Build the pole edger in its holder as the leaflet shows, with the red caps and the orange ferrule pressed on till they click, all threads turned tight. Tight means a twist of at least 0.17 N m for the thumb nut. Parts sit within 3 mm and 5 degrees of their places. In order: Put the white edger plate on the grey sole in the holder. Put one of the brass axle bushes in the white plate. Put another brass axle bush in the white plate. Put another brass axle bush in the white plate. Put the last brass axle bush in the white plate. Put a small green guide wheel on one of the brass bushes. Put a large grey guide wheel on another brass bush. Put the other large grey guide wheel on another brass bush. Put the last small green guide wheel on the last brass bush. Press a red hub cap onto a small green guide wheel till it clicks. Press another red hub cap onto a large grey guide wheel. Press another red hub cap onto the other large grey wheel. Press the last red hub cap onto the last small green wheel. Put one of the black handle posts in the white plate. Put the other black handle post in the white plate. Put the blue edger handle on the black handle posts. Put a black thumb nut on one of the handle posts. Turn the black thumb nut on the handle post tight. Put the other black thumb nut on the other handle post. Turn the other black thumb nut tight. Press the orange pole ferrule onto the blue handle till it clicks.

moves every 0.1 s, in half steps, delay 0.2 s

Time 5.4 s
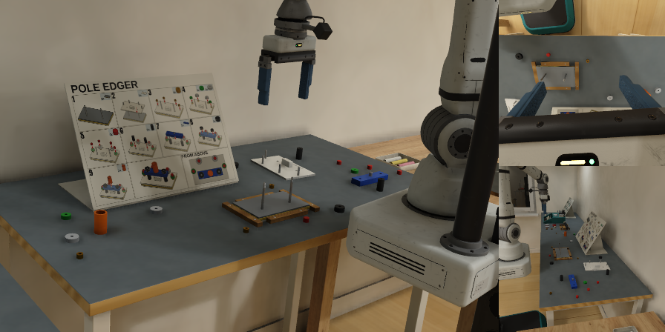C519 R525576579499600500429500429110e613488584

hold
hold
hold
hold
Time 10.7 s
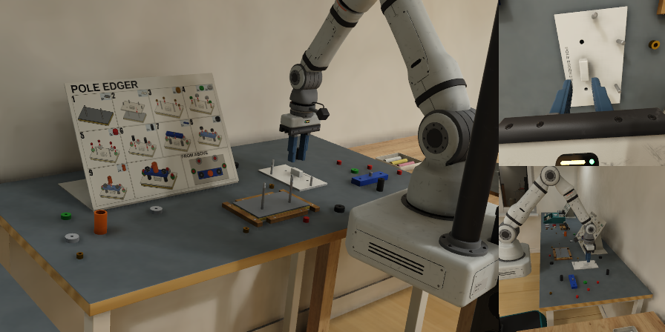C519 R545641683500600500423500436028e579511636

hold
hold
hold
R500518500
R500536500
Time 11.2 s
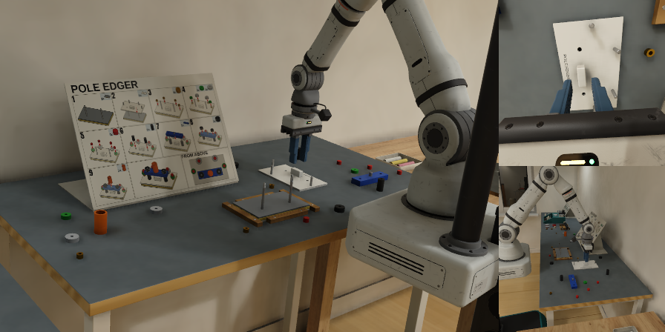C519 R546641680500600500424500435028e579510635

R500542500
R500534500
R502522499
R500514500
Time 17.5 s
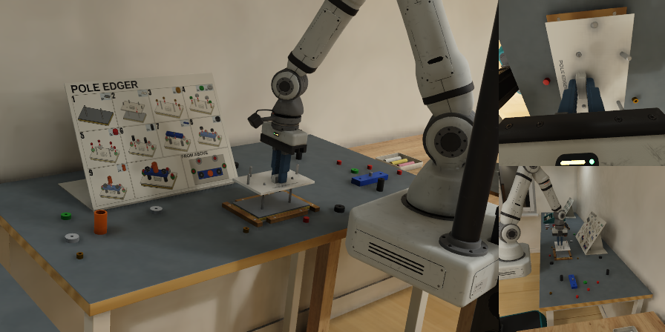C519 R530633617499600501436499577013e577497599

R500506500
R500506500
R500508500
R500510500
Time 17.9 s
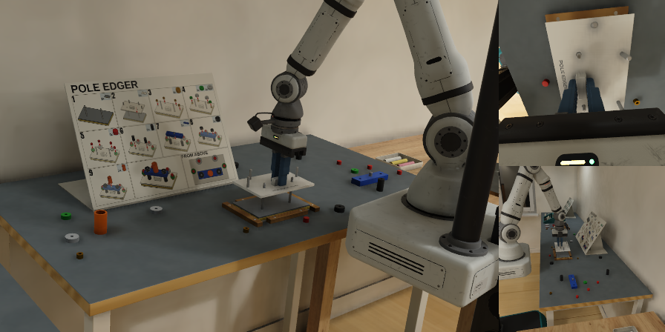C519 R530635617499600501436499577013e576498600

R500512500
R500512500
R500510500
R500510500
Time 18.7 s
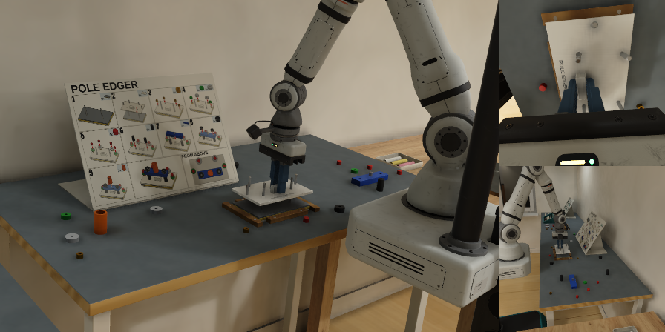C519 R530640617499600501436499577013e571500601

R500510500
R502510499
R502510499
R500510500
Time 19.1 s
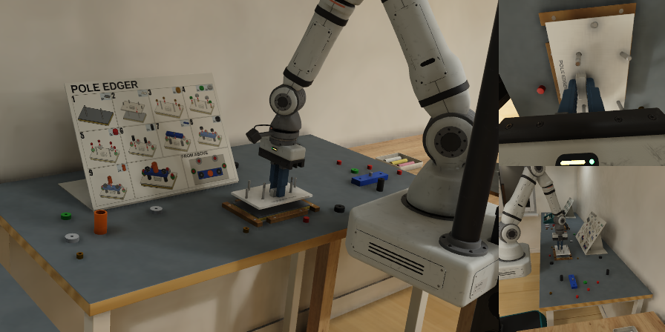C519 R529642617499600501436499577013e569501602

R500512500
R500512500
R500510500
R500510500
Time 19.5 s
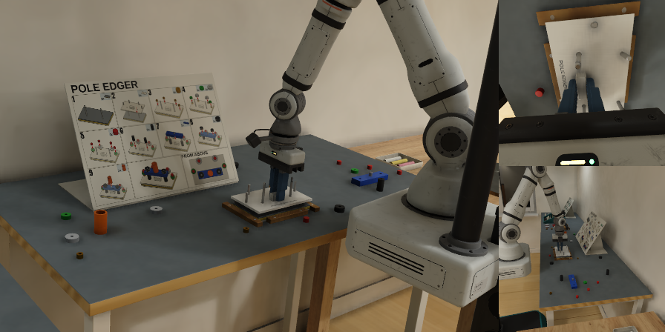C519 R530645617499600501436499577013e567502603

R501510502
hold
hold
hold
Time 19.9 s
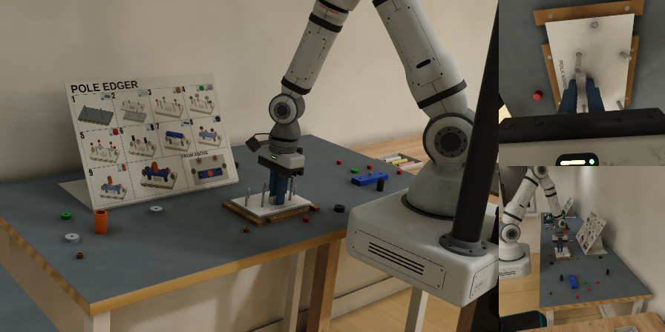C519 R530647617499600500436499577013e565504603

R500502500500500500511
hold
hold
hold
hold
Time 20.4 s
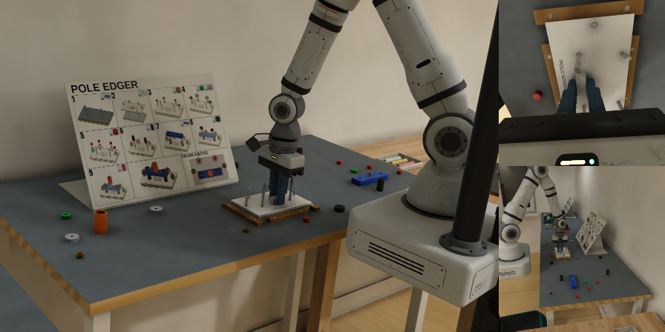C519 R530647617499600500436499577019e565504604

hold
R500492500
R500478500
R500456497499500498500
R499432496
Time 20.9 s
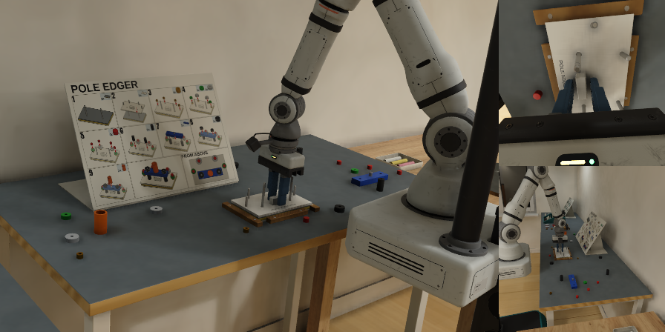C519 R530646617499600500436499577024e565504604

R492424486500500500503
R484432467
R469454443
R457478421
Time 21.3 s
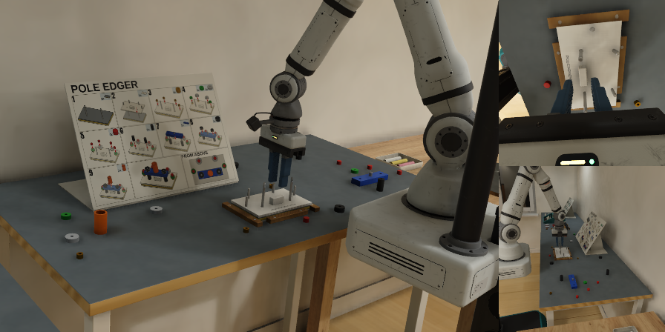C519 R529633615499600500436499577027e575498599

R450494409
R449500405499500498500
R452512412
R461530426
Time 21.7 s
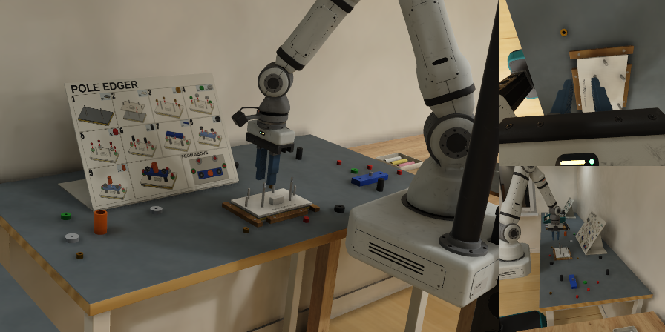C519 R520629598499600500436499577027e576496591

R473552450
R486570473
R495570491
R499550498
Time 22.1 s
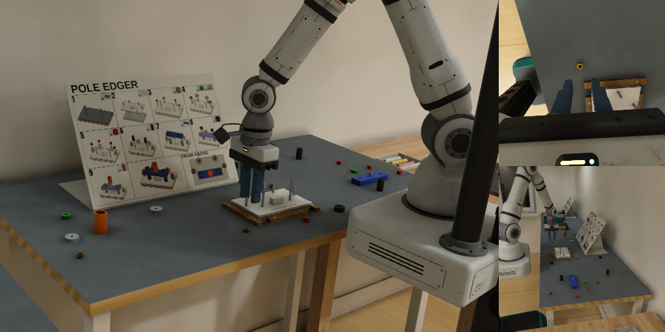C519 R513636585500600500436500577027e567501585

R500526500
R502510499
hold
hold
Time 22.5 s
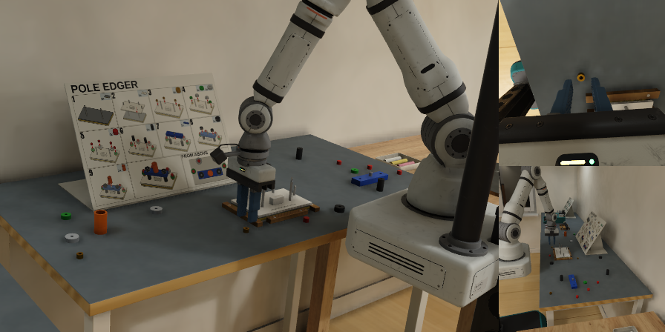C519 R512645584500600500436500577027e558506585

hold
R500514500
R502526499
R502530499
R500526500
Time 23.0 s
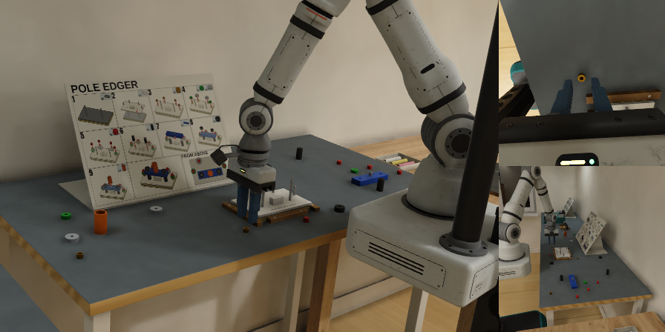C519 R512646584500600500436500577027e557507585

R500518500
R500510500
hold
R501502502
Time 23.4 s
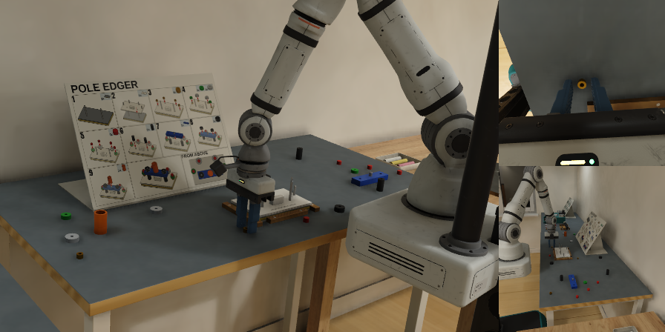C519 R512652584500600500436500577027e553510584

R500500500500500500473
R500500500
hold
hold
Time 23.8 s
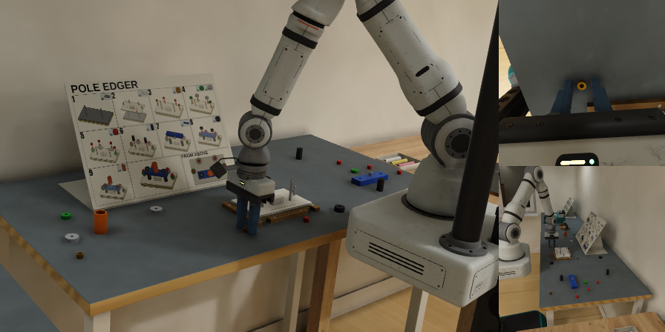C519 R512652584500600500436500577027e553511584

hold
hold
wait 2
R501488502
R499474506
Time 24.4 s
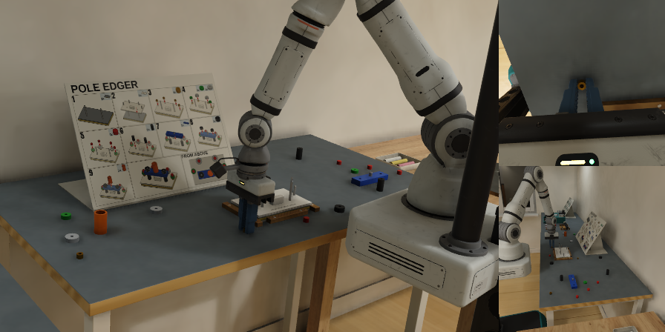C519 R512652584500600500436500577012e553510584

R500458523
R498450542
R498450568
R497458585
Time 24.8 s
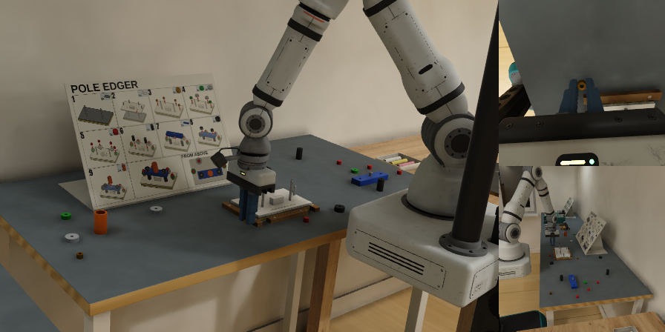C519 R512646587500600500436500577012e556508586

R497472585
R498484574
R499496547503500500500
R499502524
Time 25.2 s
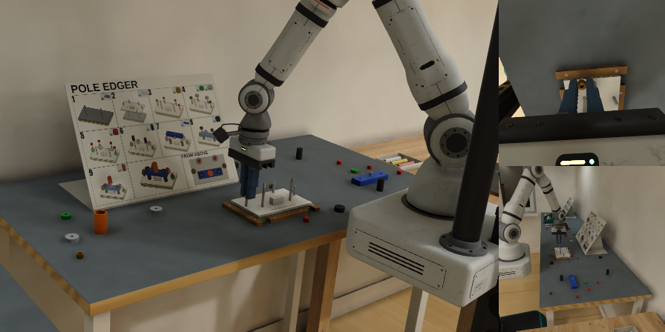C519 R512639604500600499436500577012e563504594

R499504508
hold
hold
hold
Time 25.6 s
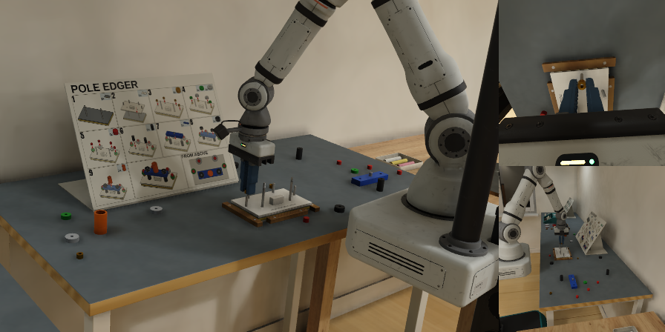C519 R512639608500600500436499577012e563504597

hold
R500502500
R500506500
R500508500
R500510500
R502510499
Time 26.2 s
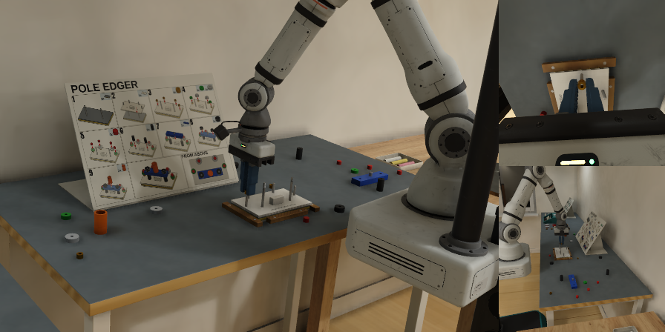C519 R512639608500600500436499577012e562504597

R502510499
R500510500
R500510500
R500510500
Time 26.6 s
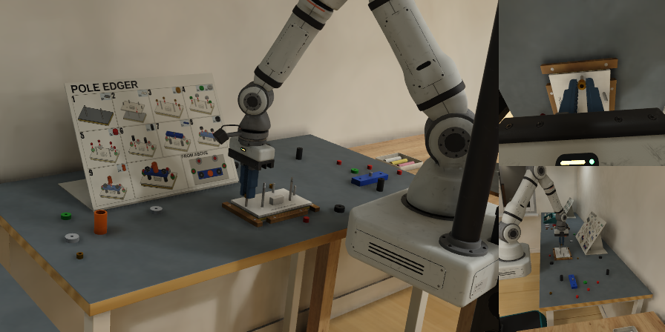C519 R512641608500600500436499577012e561505597

R500510500
R500510500
R500510500
R500510500
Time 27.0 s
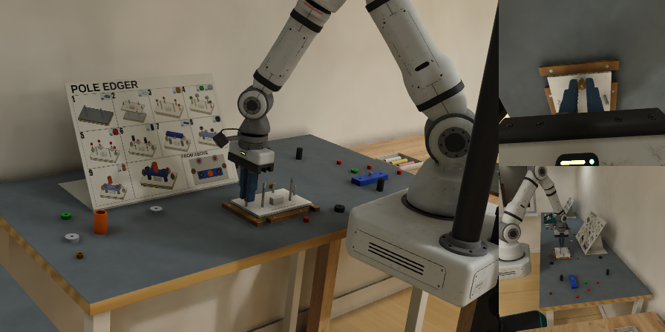C519 R512644608500600500436499577012e559507597

R500510500
R500510500
R500510500
hold
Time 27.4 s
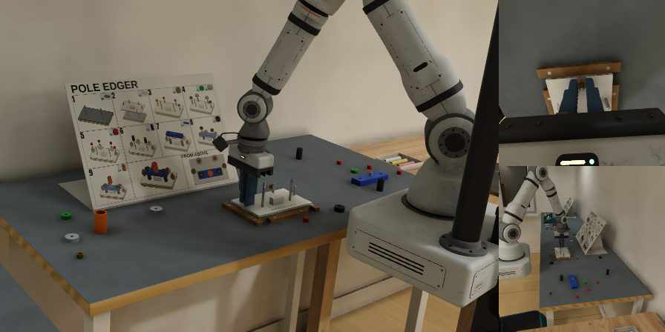C519 R512646608500600500436499577012e558508598

hold
R500500500
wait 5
R500500500500500500510
R500500500500500500509
hold
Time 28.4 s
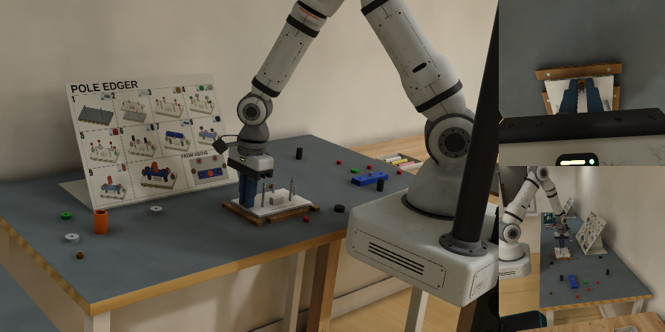C519 R512647608500600500436499577012e557508598

hold
R499496498
R496488495
R487480487500500500506
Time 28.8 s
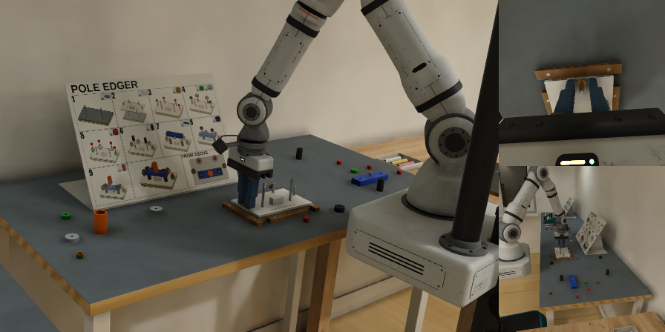C519 R512647608500600500436499577021e557508598

R470476473
R450478458
R435488442
R425496432
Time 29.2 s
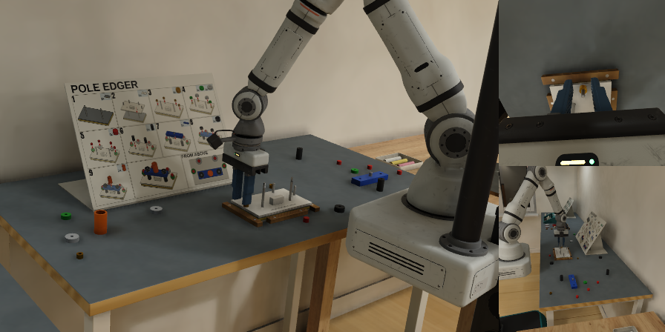C519 R507643604500600500436499577027e558507596

R419500429
R418500430
R421500430
R419502429
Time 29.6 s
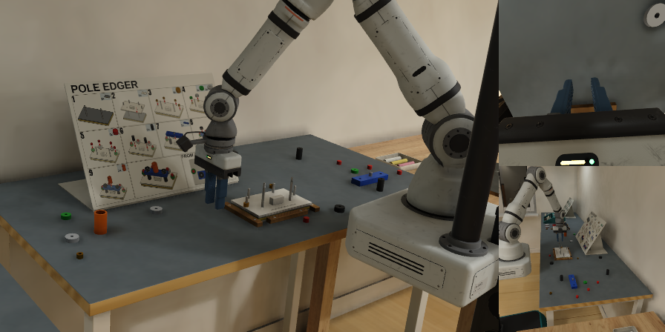C519 R491642591500600501436499577027e551512589

R419502429
R419500429
R421500430
R419500429
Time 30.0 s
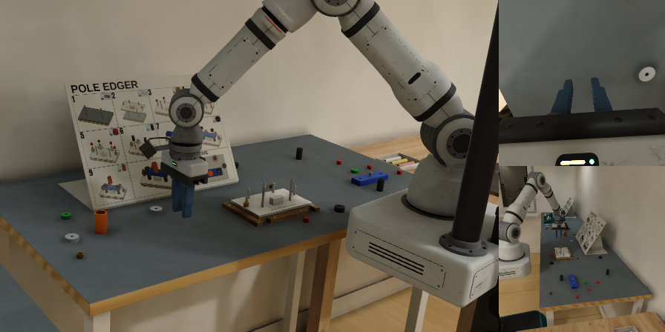C519 R475642576500600501436500577027e543520581

R419502429
R419500429
R421500430
R421500430
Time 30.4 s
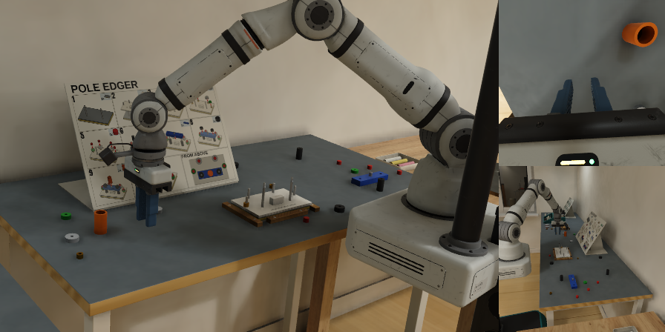C519 R458642561500600501436500577027e535531573

R419502429
R423504433
R435510445
R452514459
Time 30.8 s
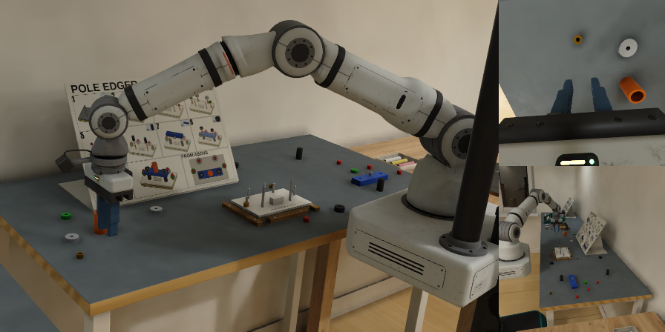C519 R441642546500600501436500577027e526548566

R471514474
R486510489
hold
hold
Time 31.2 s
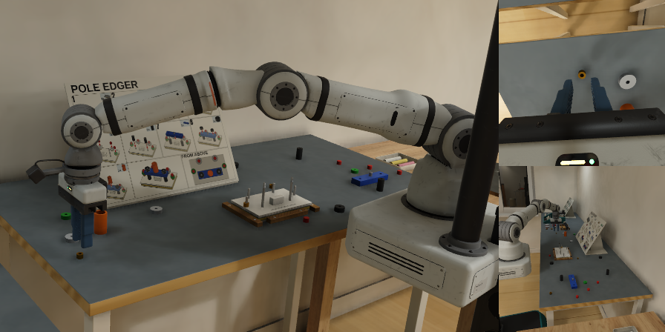C519 R432645539500600501436500577027e521567561

hold
hold
hold
R499512498
R499526498
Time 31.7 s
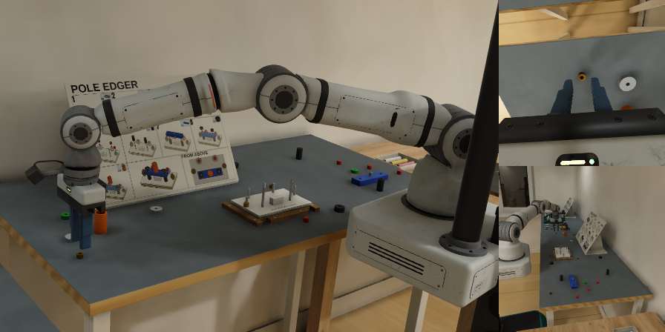C519 R432645539500600500436500577027e520569561

R499532498
R500526500
R501518502
R500510500
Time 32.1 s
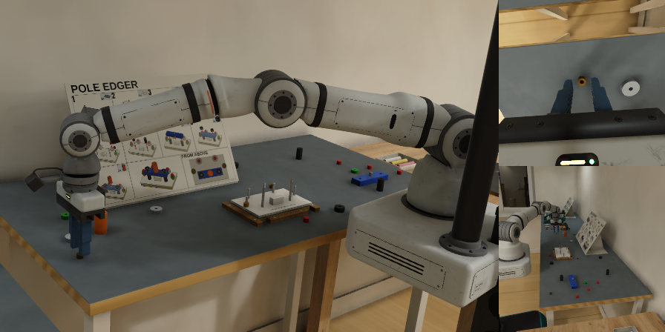C519 R431649539500600500436500577027e520572561

R500504500
hold
hold
R500500500500500500473
